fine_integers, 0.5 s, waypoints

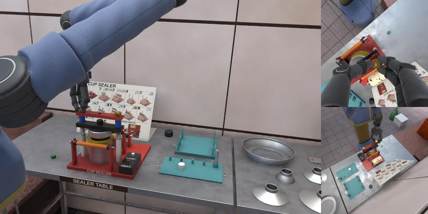R 596 -126 258, 0 0 -100, 65 76 0, 13, tips 0 -18 176, 15 17 177, -15 18 178. Base. Camera -452 -700 659, 93 20 -32, 22 -97 4
59615,-12573,25804,10921,29405,-20,1276,0,-1786,17617,1517,1707,17692,-1517,1772,17767,0,0,0

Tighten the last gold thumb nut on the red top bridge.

59672,-12461,25793,14708,27716,-21,0,0,1363,15882,1517,-432,16757,-1517,-619,16671,23,16,-5
